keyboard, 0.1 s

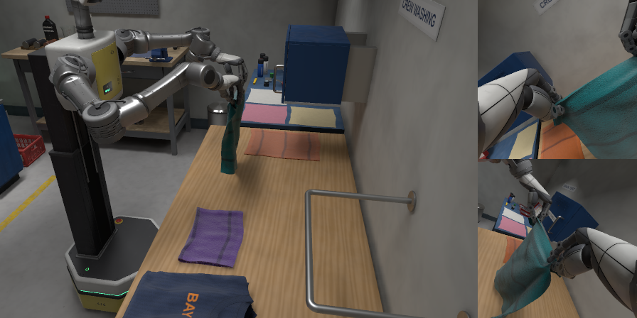R -17 531 1337, 25 92 29, 59 -38 71, 0, tips 18 48 133, 32 58 135, 6 63 138, -11 52 132. L 13 531 1547, 36 93 -11, -91 37 15, 0, tips 17 -41 135, 26 -54 136, 4 -53 135, -12 -51 132. Base. Camera 1749, 0 51 86, 100 -1 0

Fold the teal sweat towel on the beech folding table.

R> a1 s2 L> a1 s2 B 4 -18 0.1
